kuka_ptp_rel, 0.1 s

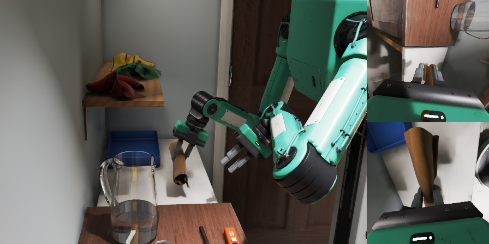R joints 10 7 -32 113 -1 -97 -57, 514 -92 94, 39 0 -92, -92 0 -39, 24. L joints 46 34 -100 137 -6 -102 8, 385 97 148, 71 -1 -70, 70 1 71, 24. Torso joints 728. Base. Camera 639 1175 618, -10 -95 -30, -99 10 2

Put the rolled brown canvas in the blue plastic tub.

R: PTP_REL {A1 -0.48, A2 0.77, A3 1.26, A4 0.68, A5 -0.15, A6 1.43, A7 -0.84}
R: GRIP(22.8)
L: PTP_REL {A1 -0.01, A2 0.04, A3 -0.02, A4 -0.01, A5 -0.03, A6 0.05, A7 0.02}
